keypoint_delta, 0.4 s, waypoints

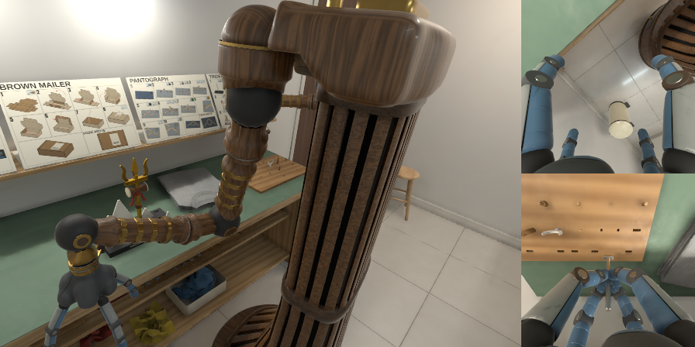R -5 624 1595, -11 99 10, -99 -11 -3, 2, tips 0 -10 179, 10 0 179, 0 11 179, -11 0 179. L -360 723 517, 0 100 0, 56 0 83, 195, tips 0 110 179, 110 0 179, 0 -110 179, -110 0 179. Base. Camera 791, 4 45 89, 100 -10 0

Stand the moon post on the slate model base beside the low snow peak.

R441492418495500502504501502t500514492i480500487m500480487r521500487 L500500500 B500500500
